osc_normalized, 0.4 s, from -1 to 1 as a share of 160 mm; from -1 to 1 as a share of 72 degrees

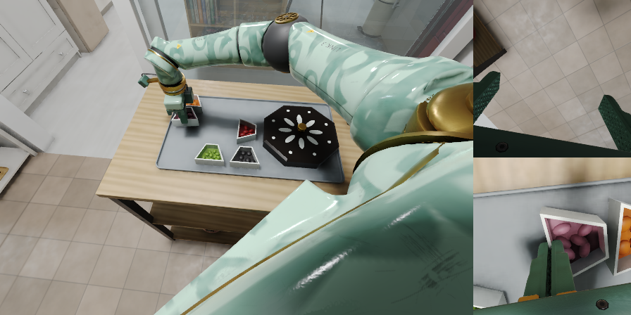R 597 -214 48, -1 0 -100, 78 -62 0, 2. L 342 384 120, 0 0 -100, 0 100 0, 110. Base. Camera 139 -45 549, 40 -34 -85, -65 -76 0

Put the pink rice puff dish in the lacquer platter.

[-0.032, -0.030, 0.252, 0.000, -0.001, -0.006, 1.00, 0.000, 0.000, 0.000, 0.000, 0.000, 0.000, -1.00, 0.000, 0.000, 0.000]
